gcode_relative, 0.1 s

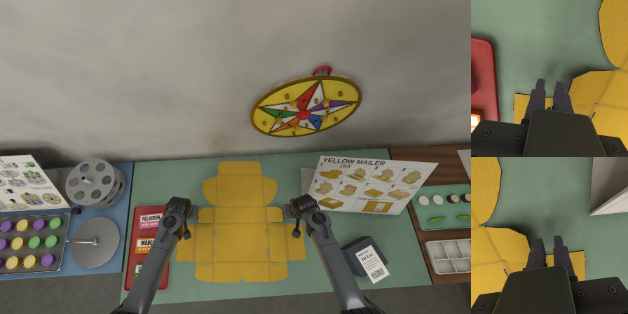R 341 -234 38, 0 0 -100, 1 -100 0, 16. L 335 192 38, 0 0 -100, 2 -100 0, 16. Base. Head 0 69. Camera 216 0 1031, 36 0 -93, 0 -100 0

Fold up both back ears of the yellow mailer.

T1 G91 G1 X-0.2 Y2.1 Z-4.8
T2 G91 G1 X0.0 Y-2.1 Z-5.8
